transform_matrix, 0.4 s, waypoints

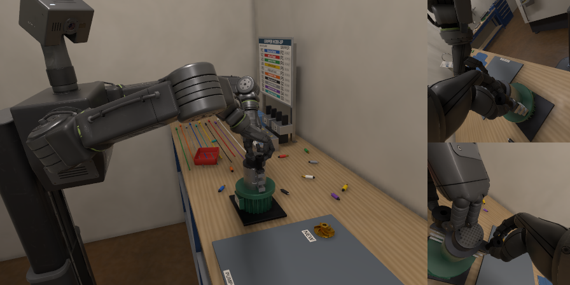R 562 -55 221, 0 0 -100, 98 -20 0, 20, tips 12 23 104, 20 55 104, 5 57 105, -8 34 53, -18 33 47. L 562 50 221, 0 -1 -100, 30 95 -1, 21, tips 14 -22 104, 20 -56 104, 5 -56 104, -9 -33 53, -18 -33 48. Base. Camera 284 -818 604, 17 91 -37, 97 -22 -9
right matrix: 0.197 0.980 0.001 0.562 0.980 -0.197 0.004 -0.055 0.004 0.000 -1.000 0.221; gripper: 0.020; thumb: 0.012 0.023 0.104; index: 0.020 0.055 0.104; middle: 0.005 0.057 0.105; ring: -0.008 0.034 0.053; little: -0.018 0.033 0.047
left matrix: -0.955 0.298 -0.002 0.562 0.298 0.954 -0.006 0.050 0.000 -0.006 -1.000 0.221; gripper: 0.021; thumb: 0.014 -0.022 0.104; index: 0.020 -0.056 0.104; middle: 0.005 -0.056 0.104; ring: -0.009 -0.033 0.053; little: -0.018 -0.033 0.048
base: 0.000 0.000 0.000

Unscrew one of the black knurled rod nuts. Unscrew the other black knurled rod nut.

right matrix: -0.299 0.954 -0.002 0.563 0.954 0.299 0.001 -0.055 0.002 -0.002 -1.000 0.222; gripper: 0.005; thumb: 0.014 0.040 0.099; index: 0.019 0.050 0.104; middle: 0.005 0.048 0.102; ring: -0.008 0.034 0.050; little: -0.017 0.033 0.045
left matrix: -0.978 -0.209 0.001 0.561 -0.209 0.978 0.005 0.049 -0.002 0.005 -1.000 0.221; gripper: 0.006; thumb: 0.014 -0.039 0.099; index: 0.019 -0.049 0.103; middle: 0.005 -0.051 0.103; ring: -0.008 -0.033 0.050; little: -0.017 -0.033 0.045
